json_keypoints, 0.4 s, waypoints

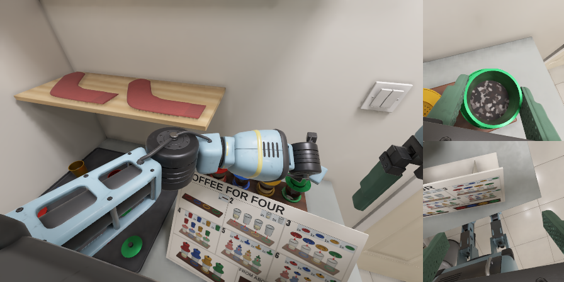R 300 -198 414, 0 0 -100, -14 -99 0, 110. L 591 -182 157, 56 -31 -77, -49 -87 0, 58. Base. Head 15 40. Camera 136 22 619, 74 20 -64, 26 -97 0
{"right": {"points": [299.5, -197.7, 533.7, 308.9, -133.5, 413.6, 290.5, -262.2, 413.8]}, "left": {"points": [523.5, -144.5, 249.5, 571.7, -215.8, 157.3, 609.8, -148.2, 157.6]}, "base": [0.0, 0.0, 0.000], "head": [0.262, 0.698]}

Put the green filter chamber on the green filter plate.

{"right": {"points": [299.3, -197.5, 533.8, 308.8, -133.3, 413.7, 290.4, -262.0, 413.9]}, "left": {"points": [528.5, -147.6, 234.0, 579.3, -214.7, 142.1, 612.5, -155.8, 142.3]}, "head": [0.259, 0.698]}
